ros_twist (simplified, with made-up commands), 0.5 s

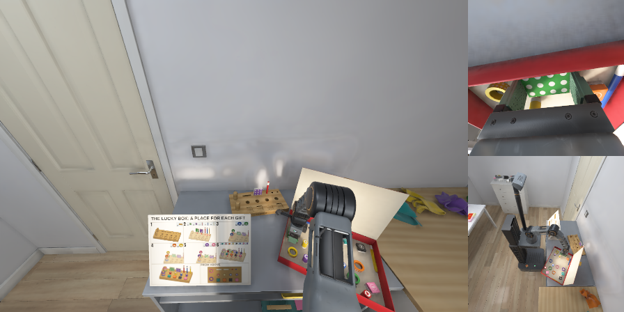R 512 -143 24, 0 0 -100, 90 -45 0, 74. Base. Camera 30 167 808, 85 1 -53, 1 -100 0

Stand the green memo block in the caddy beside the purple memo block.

twist: {linear: {x: -0.002, y: -0.021, z: 0.000}, angular: {x: 0.00, y: 0.00, z: -0.50}}
gripper: {position: 0.068}
cmd_vel: {linear: {x: 0.000, y: 0.000}, angular: {z: 0.000}}
